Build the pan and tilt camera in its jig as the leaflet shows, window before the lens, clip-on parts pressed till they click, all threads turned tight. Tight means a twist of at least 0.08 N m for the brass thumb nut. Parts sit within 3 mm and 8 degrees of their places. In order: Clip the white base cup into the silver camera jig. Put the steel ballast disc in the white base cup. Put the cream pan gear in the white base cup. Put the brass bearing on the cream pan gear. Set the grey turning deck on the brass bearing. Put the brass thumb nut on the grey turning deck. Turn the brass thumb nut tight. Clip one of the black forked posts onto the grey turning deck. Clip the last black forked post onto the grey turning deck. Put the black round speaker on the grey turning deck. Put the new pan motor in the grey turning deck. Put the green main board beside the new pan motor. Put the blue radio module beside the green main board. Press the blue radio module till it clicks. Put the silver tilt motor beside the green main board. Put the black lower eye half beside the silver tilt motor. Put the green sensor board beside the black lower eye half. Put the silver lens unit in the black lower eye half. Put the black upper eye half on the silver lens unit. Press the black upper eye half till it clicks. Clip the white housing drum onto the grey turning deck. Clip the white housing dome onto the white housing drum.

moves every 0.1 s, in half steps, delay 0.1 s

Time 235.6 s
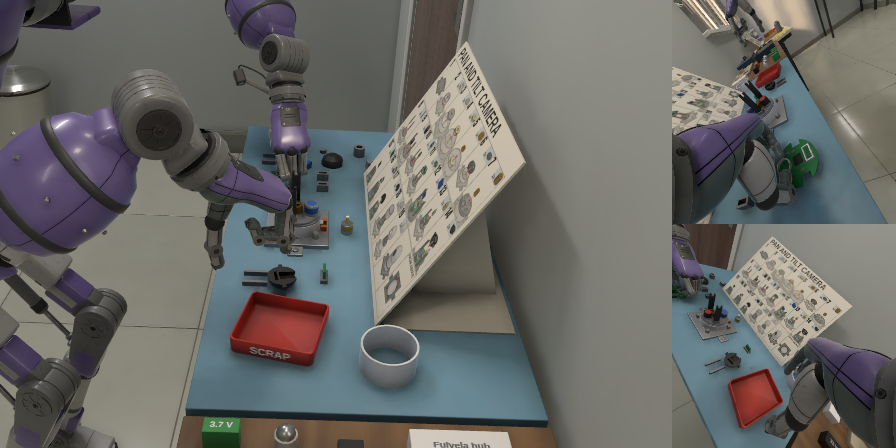C533 R482620415499600500591501542046t515505624i515588625m507544574r490540566e401609384 L484656520500600500480500598009t517471607i518438609m506457575r490460566e443576598

Lt501490495i502511494
Lm500500497r500500497
Lt501489495i502513494m500500497r500500497
Lm500500497r500500497
Lm500500497r500500497
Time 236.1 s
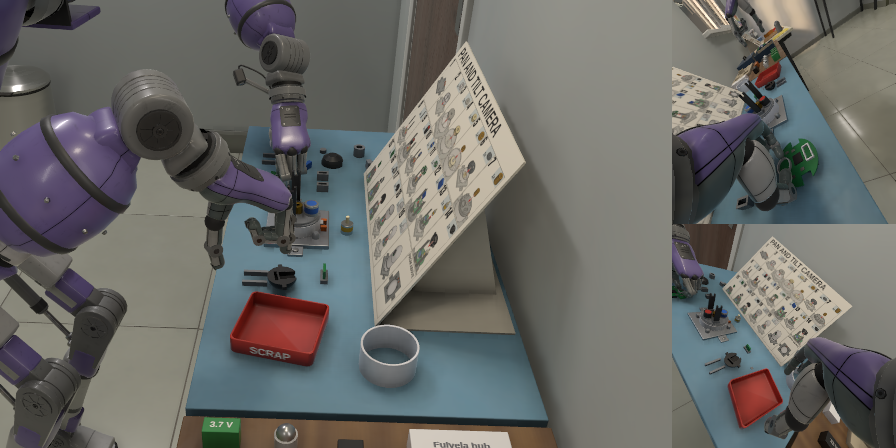C533 R482620415499600500591501542046t515505624i515588625m507544574r490540566e401609384 L484656520500600500480500598009t518471607i518437608m506457570r490460562e443576598

hold
L500498500m500500497r500499497
L500494500
L500490500m500500497r500499498
L500488500
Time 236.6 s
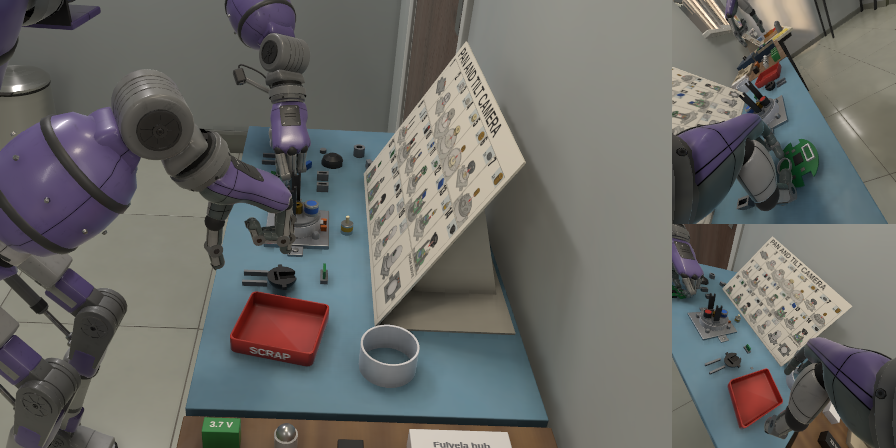C533 R482620415499600500591501542046t515505624i515588625m507544574r490540566e401609384 L484656520500600500480500598009t518471607i518438608m506457566r490459558e443575598

L500484500m500499498r500499499
L500476500e498484502
L502462496
L504450488
L510434476500502500500
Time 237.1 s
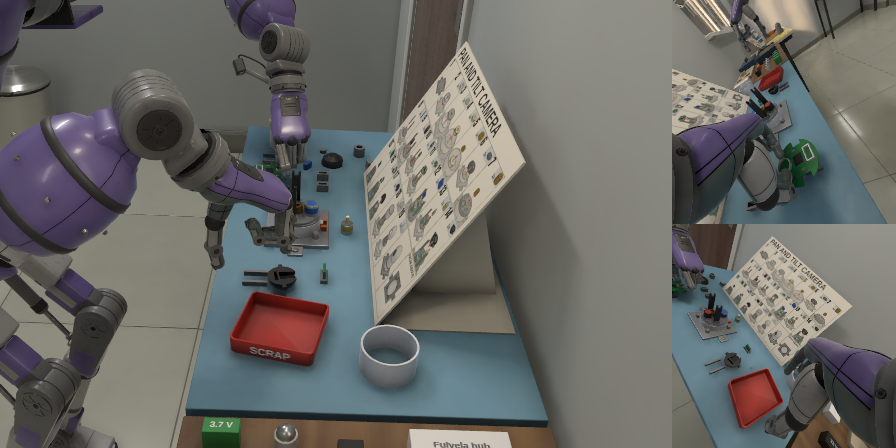C533 R482620416499600500591501542046t515505624i515588625m507544574r490540566e401609384 L484649519501600500480500598009t518471607i518438608m506456563r490458556e442572599

L512428464500506502500
L518424454500508502500e526466472
L520424448500508500500e528460462
L524438438500508500500e536472452
L526464426500512500500e546488436
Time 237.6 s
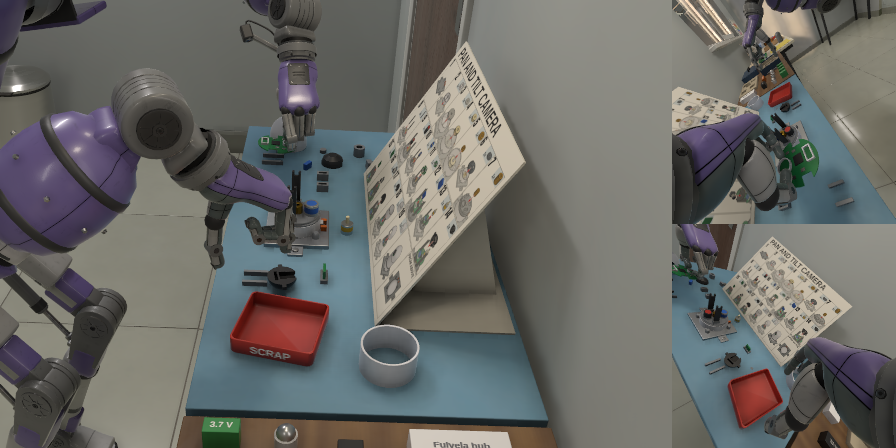C533 R482620415499600500591501542046t515505624i515588625m507544574r490540566e401608384 L488632510500600500484500599009t518471607i518438608m506456563r490458556e446565594

L530486416500512500500e550494424
L534496412500514500500
L530502418500512500500
L524508432500510500500
L516516456500506500500
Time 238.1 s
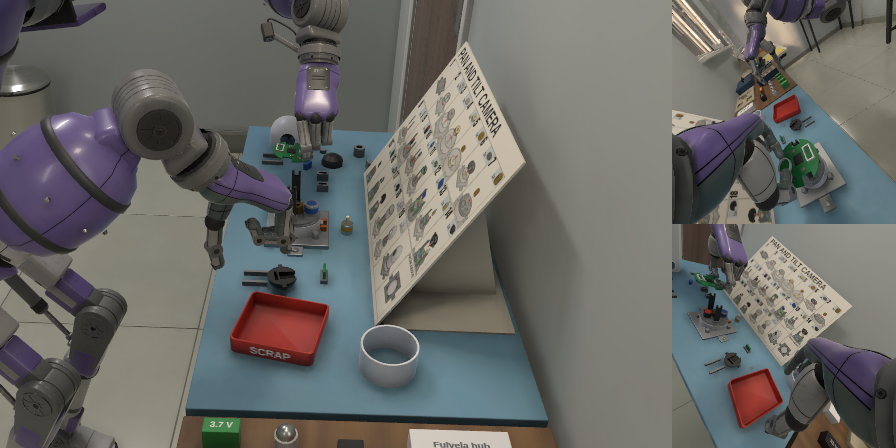C533 R482620415499600500591501542046t515505624i515588625m507544574r490540566e401609384 L496627488499600500496500600009t518471607i518438608m506456563r490458556e460565571

L508522478
L504522494
L502518500
L500512502
L500504500500500498500
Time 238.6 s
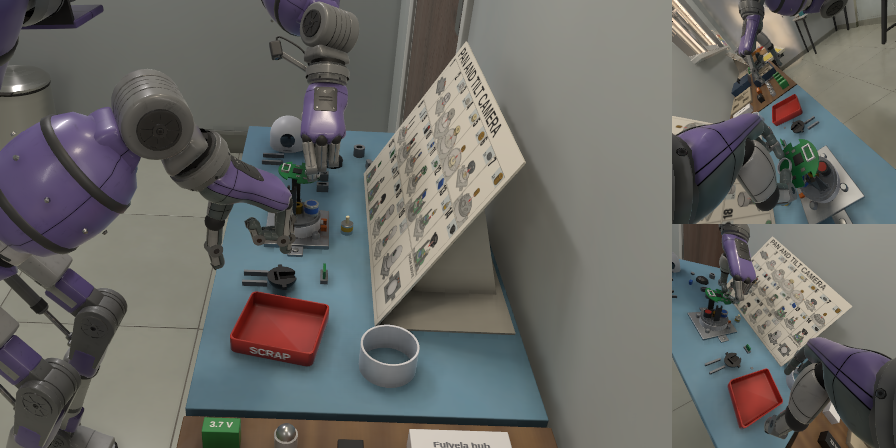C533 R482620416499600500591501542046t515505624i515588625m507544574r490540566e401609384 L497632484499600500498500600009t518471607i518438608m506456563r490458556e461568568

hold
hold
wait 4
L500500500500500498500
L498502500500500492500
L498504500500500488500e496482506
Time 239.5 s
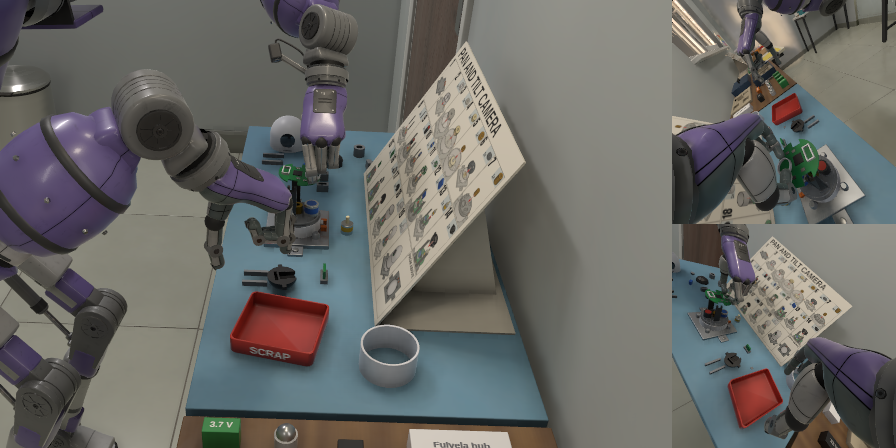C533 R482620415499600500591501542046t515505624i515588625m507544574r490540566e401609384 L497633484501600500498500600009t518471607i518438608m506456563r490458556e461568568

L496504500502502486500
L498504498502502488500
L498508498
L498510500
L498512502
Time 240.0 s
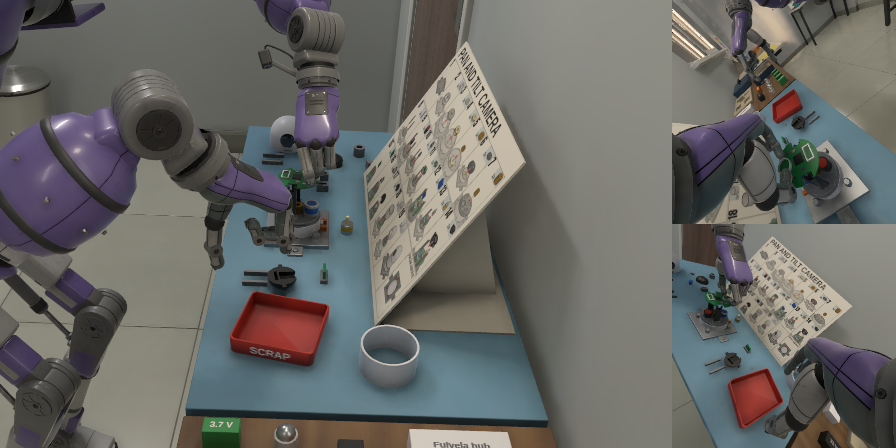C533 R482620415499600500591501542046t515505624i515588625m507544574r490540566e401609384 L497634483510599501499499600009t518471607i518438608m506456563r490458556e461565569

L500510500
L502510500
L500510500
L500512500
L500512500
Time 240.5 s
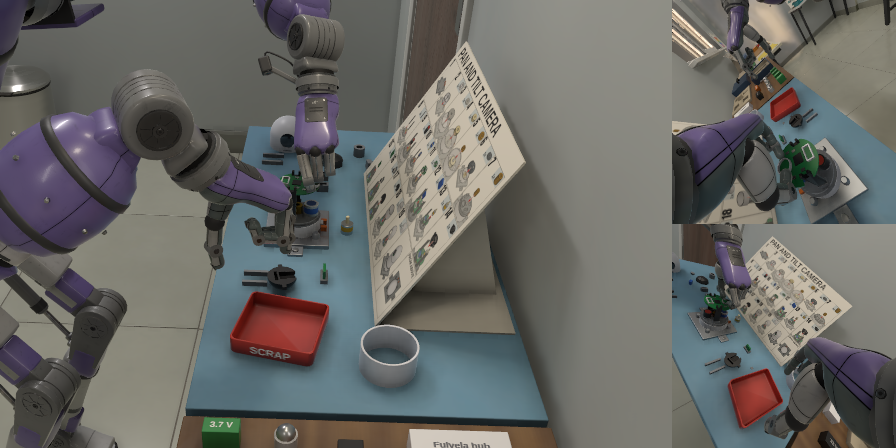C533 R482620415499600500591501542046t515505624i515588625m507544574r490540566e401609384 L497636484510599501499499600009t518471607i518438608m506456563r490458556e461567569

L500512500
L500510500
L500510500
L500510500
L500510500
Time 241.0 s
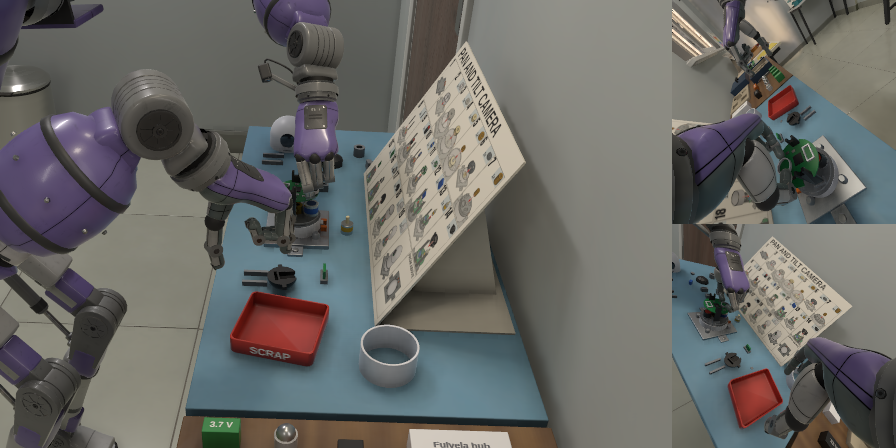C533 R482620415499600500591501542046t515505624i515588625m507544574r490540566e401609384 L497639484510600501499499600009t518471607i518438608m506456563r490458556e461568569

L500510500
L500512500
L500512500
L500510500
L500510500
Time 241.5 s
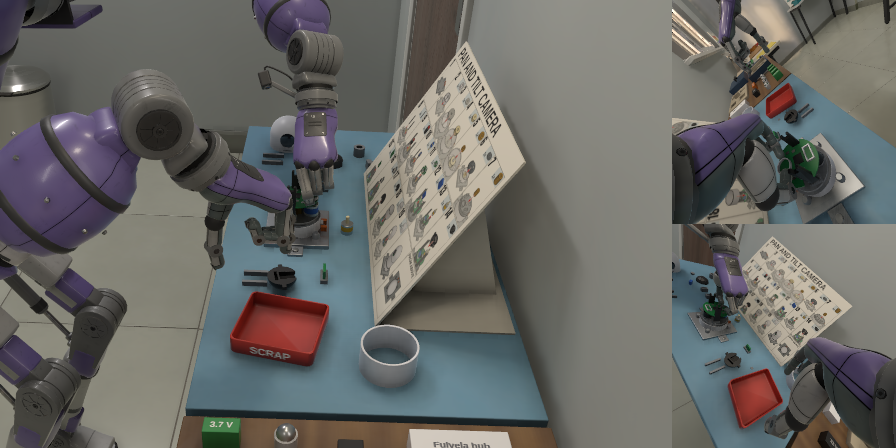C533 R482620415499600500591501542046t515505624i515588625m507544574r490540566e401609384 L497643483510600501499499600009t518471607i518438608m506456563r490458556e461570568

L500510500t500488493i502512494m500499499r500499499
L500508500
hold
hold
Lt501490495i502511495
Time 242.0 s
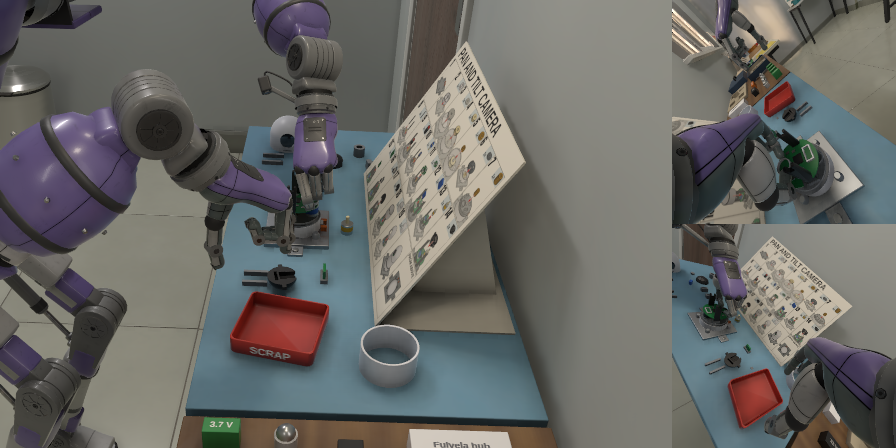C533 R482620415499600500591501542046t515505624i515588625m507544574r490540566e401609384 L497644483510599501499499600010t517471607i518437609m506455562r490457555e461571568

Lt500495498i501505498
Lt500501500i500499500
hold
Lt500502500i500498500
Lt500503500i500497500
Lt500505500i499494500m500501502r500501502
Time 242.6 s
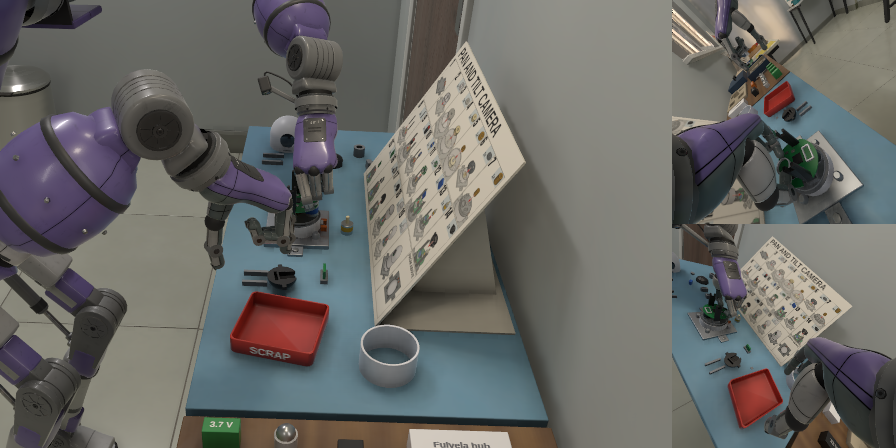C533 R482620415499600500591501542046t515505624i515588625m507544574r490540566e401609384 L497644484510599501499499600012t517472607i518436609m506455562r490457555e461571568

Lt500503499m500502507r500502506
Li499497499m500502507r500503507
Li500499499m500501507r500502506
Lm500500505r500501505
Lm500499504
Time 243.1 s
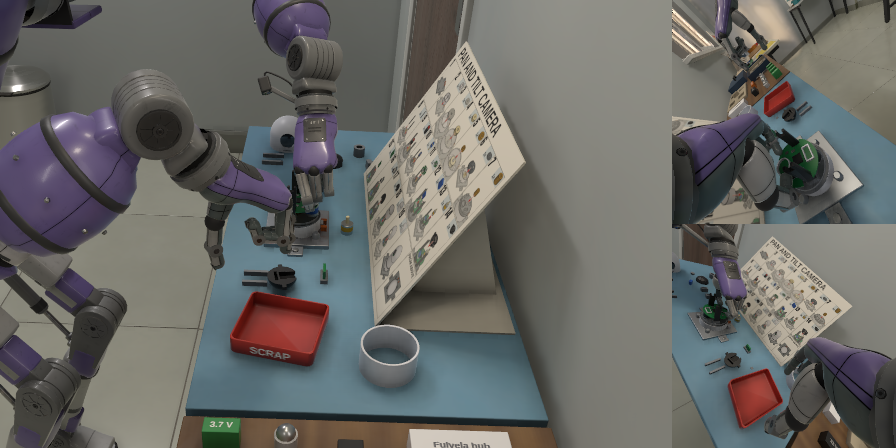C533 R482620415499600500591501542046t515505624i515588625m507544574r490540566e401609384 L497644484510599501499499600017t517476606i517430608m506457572r490460564e461571568

L500498500
L500494500
L500488500
L500472500
L500454500e496474506
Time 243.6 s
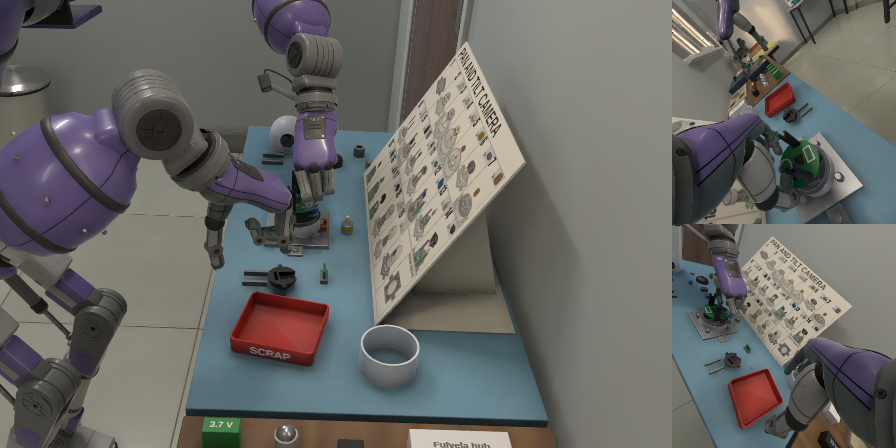C533 R482620415499600500591501542046t515505624i515588625m507544574r490540566e401609384 L497643483510600501499499600018t517476606i517430608m506456574r490460566e461571568

L500438500e494464508
L500432500e496464506
L500440500e494470504
L502452500e496478502
L500474500e498488500
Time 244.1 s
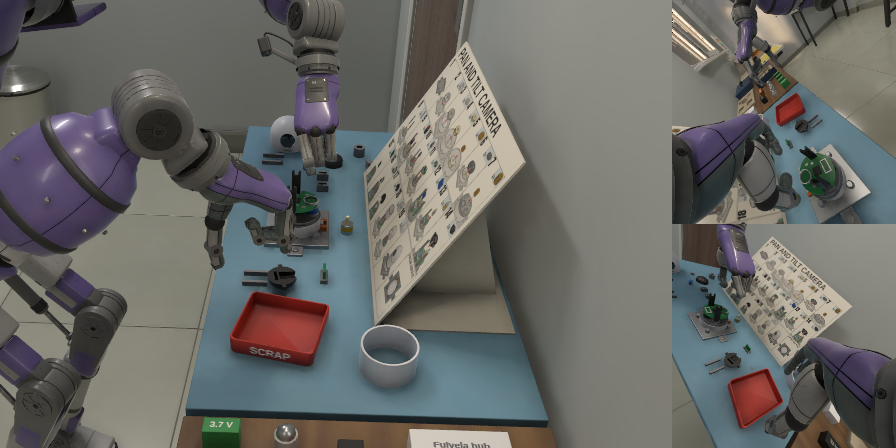C533 R482620415499600500591501542046t515505624i515588625m507544574r490540566e401609384 L497627484510599501499499600018t517476606i517430608m506456574r490460566e460562570

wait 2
L500500500
hold
Lt500501502i499498503
Lt501507511i498490513
Lt501520517i498476517
Lt500530514i499470511
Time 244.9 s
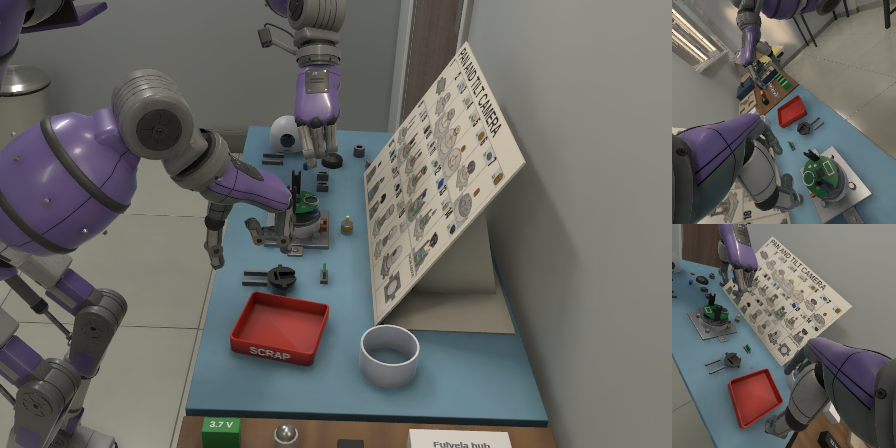C533 R482620415499600500591501542046t515505624i515588625m507544574r490540566e401609384 L497625483510599501499499600022t517478610i516426614m506456574r490460566e460561570

Lt501528505i501481503
Lt498516499i501490498
hold
hold
Lt499501500
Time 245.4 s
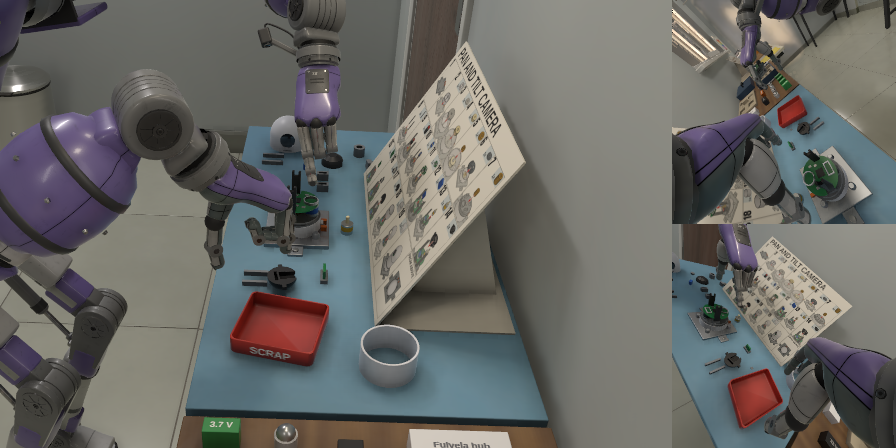C533 R482620415499600500591501542046t515505624i515588625m507544574r490540566e401609384 L497625483510599501499499600069t516511623i515399625m506456574r490460566e460561570

L500500502t499492501i500502500
L500500508500496500500t500486501i500507500
L498502516500490502500t500485501i500509500
L498502530498482502500t500487500i500507499
L498502542498478502500t500487500i500509499
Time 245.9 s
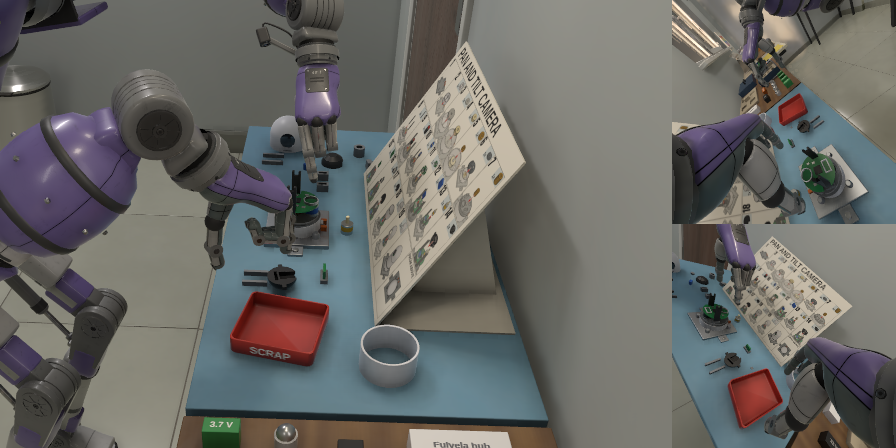C533 R482620415499600500591501542046t515505624i515588625m507544574r490540566e401609384 L497625486509600502494499600050t515497624i515409626m506456574r490460566e459561571

L498502554498472502500t500487500i500511500
L496504562500468504500t500488500i500512500e470476548
L496506564500466504500t500490500i500512500
L498510564500464504500t500492500i500512500
L496520564498464504500t500492500i500511500e468512552
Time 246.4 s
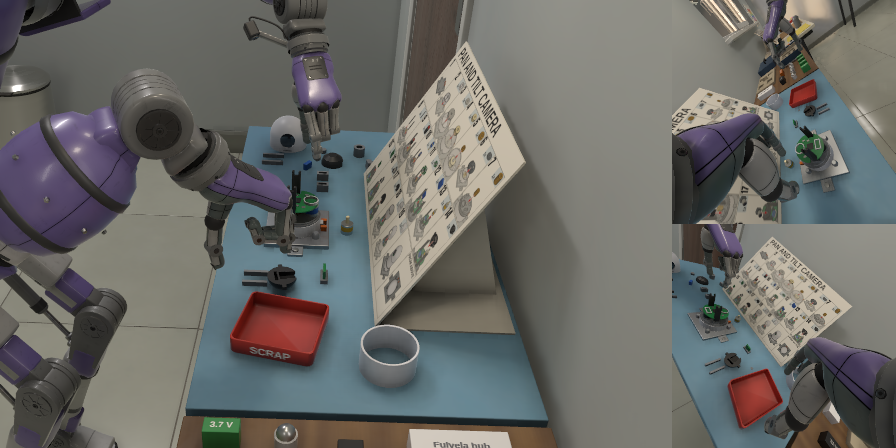C533 R482620415499600500591501542046t515505624i515588625m507544574r490540566e401609384 L496627502506600503465500594021t515478624i515427626m506456574r490460566e451556585

L496526566498464502500t500499500i500503500e468520550
L498532564498466502500t501492498i501509498m500500498r500500499e468524548
L498536562498466502500t500498500i500502500m500500501r500500501e470536544
L498540564498466502500t500496499i500505499m500501500r500499500
L496542568498464504500t500491498i501510497m500500498r500499498
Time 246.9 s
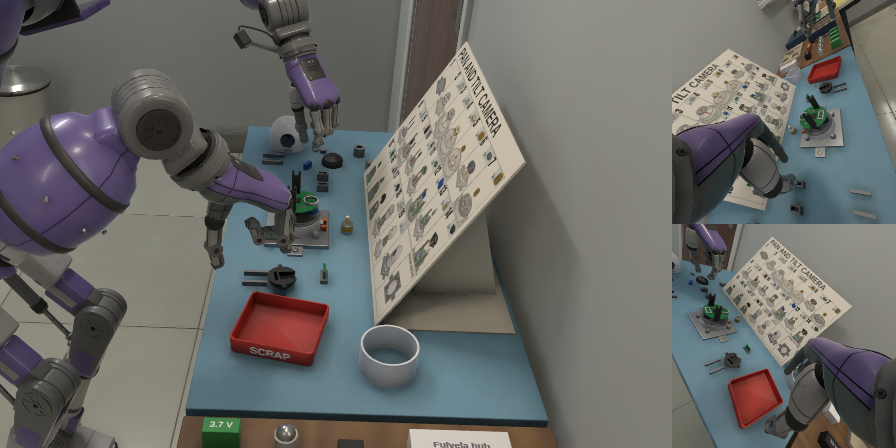C533 R482620415499600500591501542046t515505624i515588625m507544574r490540566e401609384 L495634517503600502440500580010t516471624i516436625m506456574r490460566e444562595

L496538564498466504500t499500500i500501500m499500500r500500501
L496538564498466502500t500495499i500504499m500500499r500500499
L496534556498470502500t500505502i499493502m500500502r500500501
L498530546498474502500
L500526530500484500500
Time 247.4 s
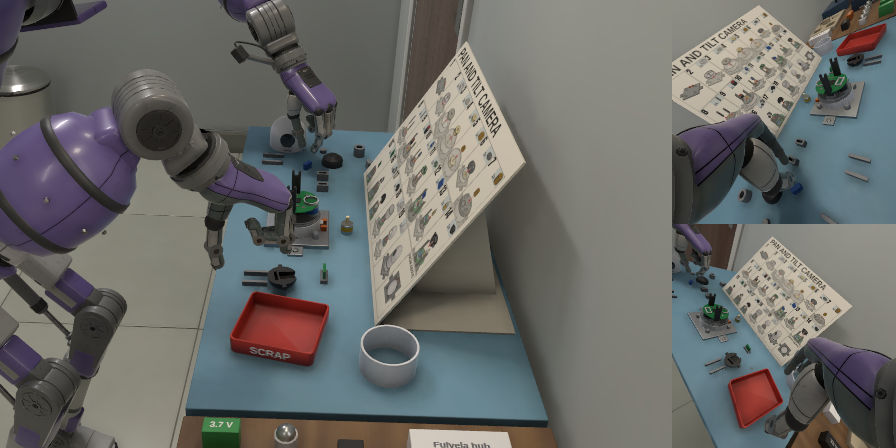C533 R482620416499600500591501542046t515505624i515588625m507544574r490540566e400609384 L494644533500600500419500559006t515469624i516438625m506457573r490459565e435569605

L500522518500490500500
L500518508
L500514502
hold
hold
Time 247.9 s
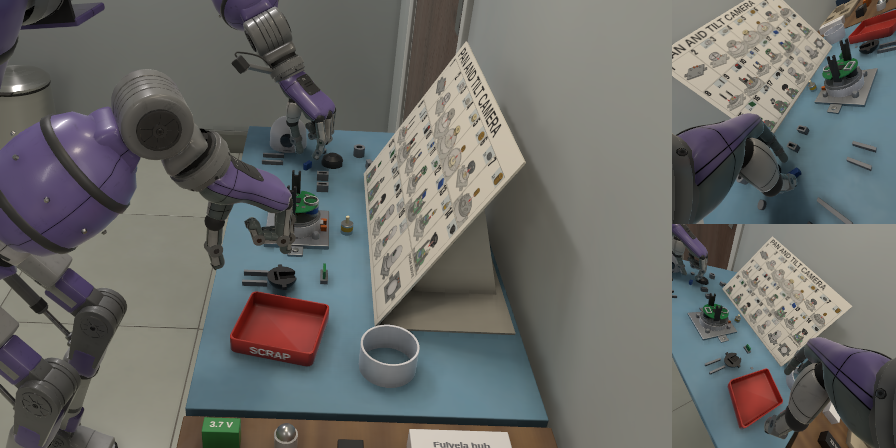C533 R482620415499600500591501542046t515505624i515588625m507544574r490540566e401609384 L494649536500600500416500554011t515472625i516435625m506456574r490459566e433572606

L500500500
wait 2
L500510500
L500520500
L500524498
L500520498
L500514500
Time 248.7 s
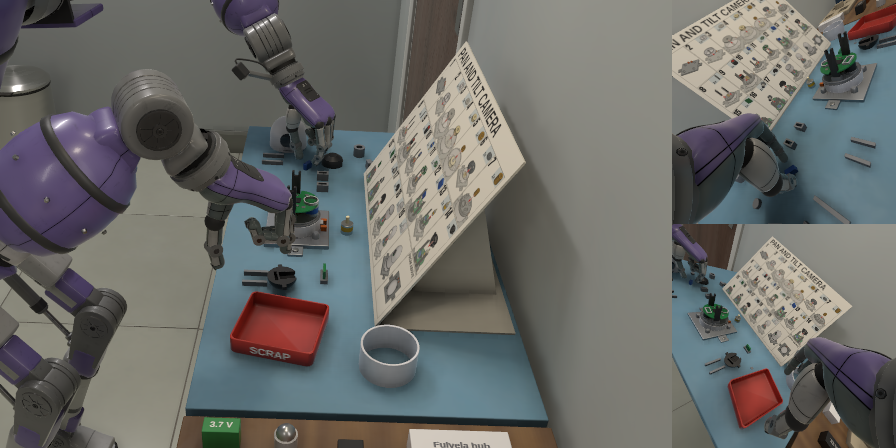C533 R482620416499600500591501542046t515505624i515588625m507544574r490540566e401609384 L494652536500600500416500554011t515472625i516435625m506456574r490459566e434573606

L500508502
L500504500
hold
hold
hold
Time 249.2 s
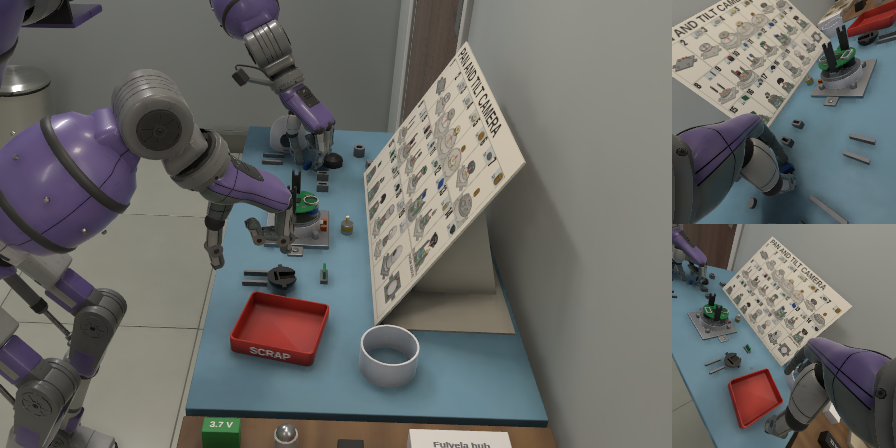C533 R482620415499600500591501542046t515505624i515588625m507544574r490540566e401609384 L494654536500600500416500554011t515472625i516435625m506456574r490459566e435574605

Lt500494500i500504500
hold
Lt500494500i500505500
Lt499495500i500505500
Lt499495500i500505500
Lt500495500i501505500
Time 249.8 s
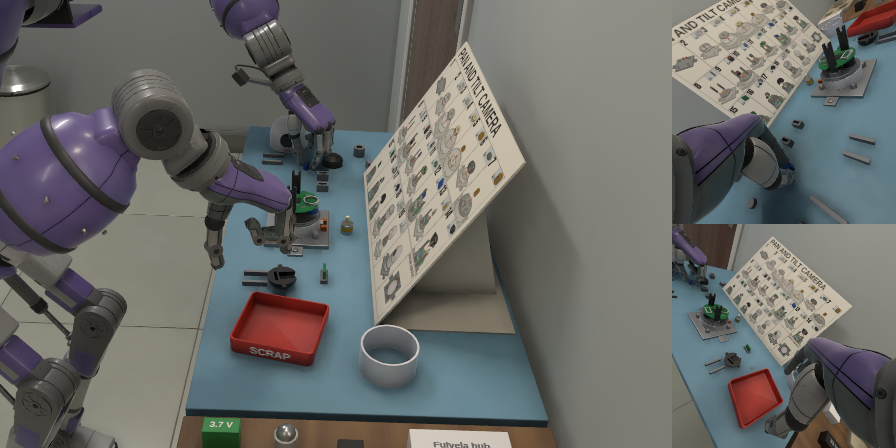C533 R482620415499600500591501542046t515505624i515588625m507544574r490540566e401609384 L494654536500600500416500554000t515464625i516442626m506456574r490459566e435574605

Lt500498499i500502499
Lt501494498i501506498m500500499r500500499
Lt501492497i501507497m500500497r500500497
Li501507498
Li501507498m500500497r500500497
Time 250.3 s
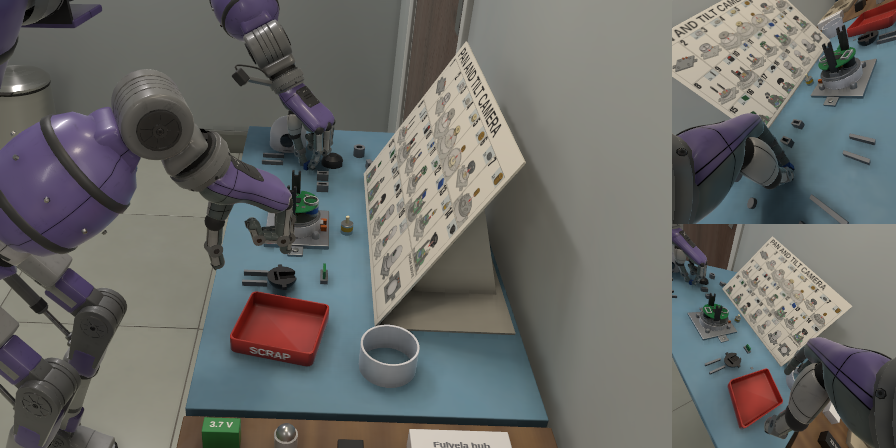C533 R482620415499600500591501542046t515505624i515588625m507544574r490540566e401609384 L494654536500600500416500554000t515462624i516443625m506456572r490459563e435574605

Lm500500497r500500497
Lm500500497
Lm500500497r500500497
hold
L500494500m500500497r500499498
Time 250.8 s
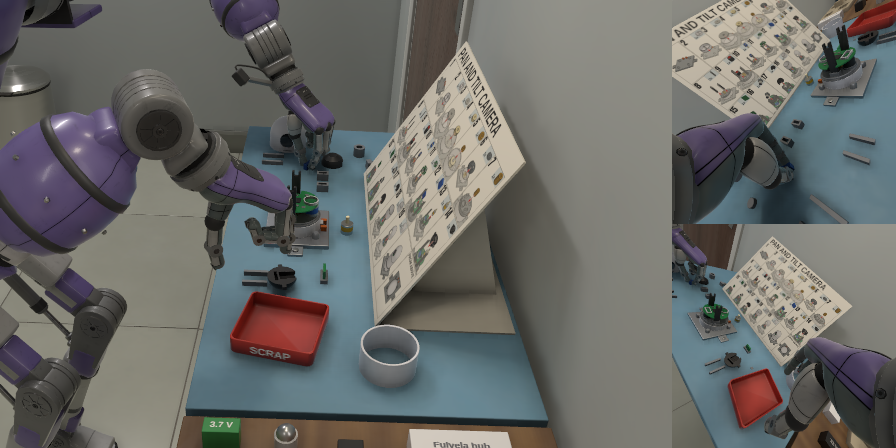C533 R482620415499600500591501542046t515505624i515588625m507544574r490540566e401609384 L494654536500600500416500554000t515462624i516443626m506456568r490459559e435574605

L500482500e498486502
L500464494500498500500
L498448484500496500500
L494440464500490500500
L490444438500482502500
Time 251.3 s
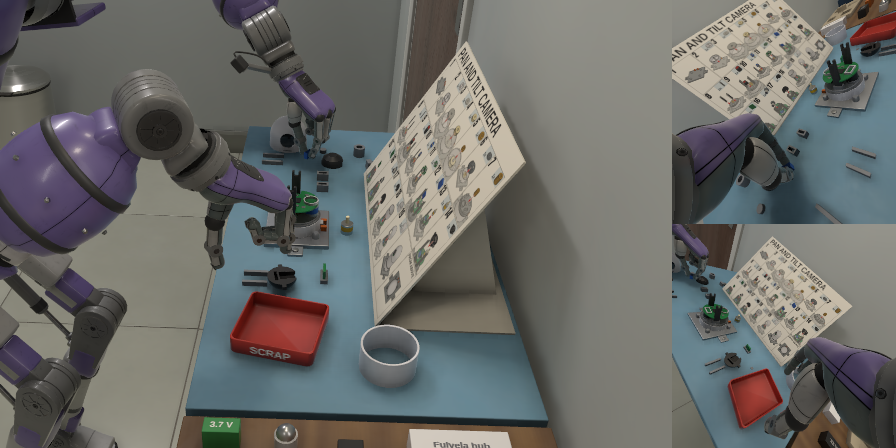C533 R482620416499600500591501542046t515505624i515588625m507544574r490540566e401609384 L494646534500600500415500552000t515462624i516443626m506456566r490458558e434571606

L488448420502476500500e554474456
L488450412502474500500e560468442
L488450414500476500500e558470436
L486450412500476500500e558468426
L486458412500474500500e558470414
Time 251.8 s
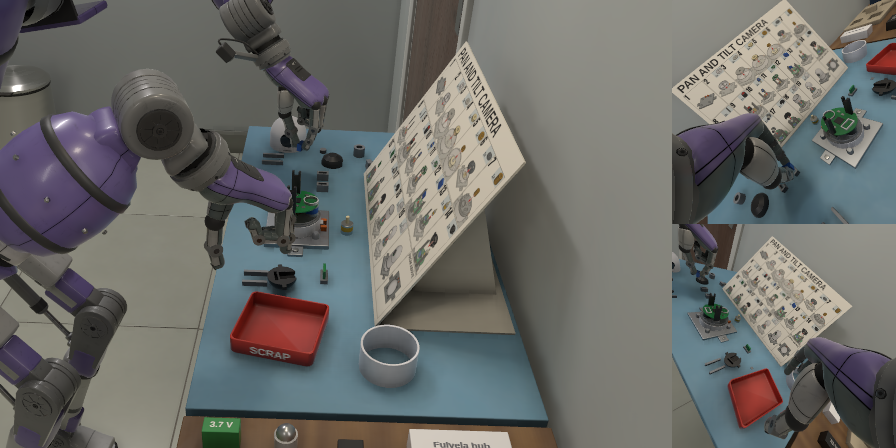C533 R482620415499600500591501542046t515505624i515588625m507544574r490540566e401609384 L491632513500600500406500533000t515462624i516443626m506456566r490458558e446565594

L486468408500474500500e556476404
L486482404500472500500e554482392
L486498402500472500500e550494378
L488514420500478500500e536506398
L492538450500486500500e522520432
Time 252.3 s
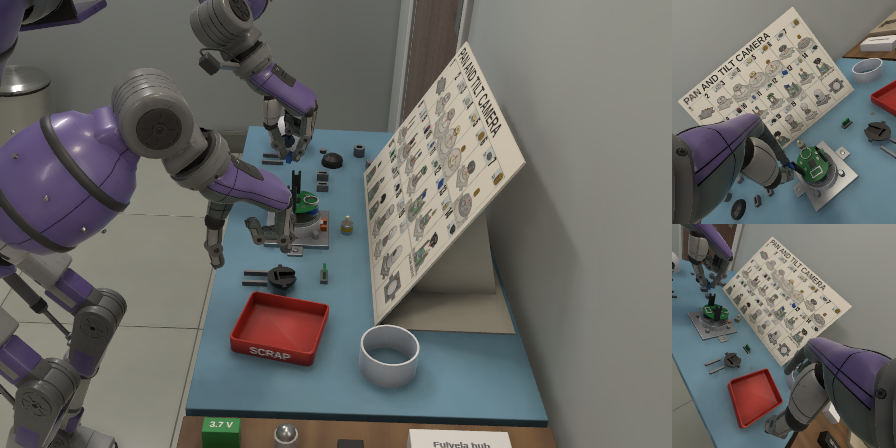C533 R482620415499600500591501542046t515505624i515588625m507544574r490540566e400608384 L487628487500600500400500508000t515462624i516443626m506456566r490458558e462560563

L496546478500492500500e514522464
L498538494
L500526498
L500520500
L502512500
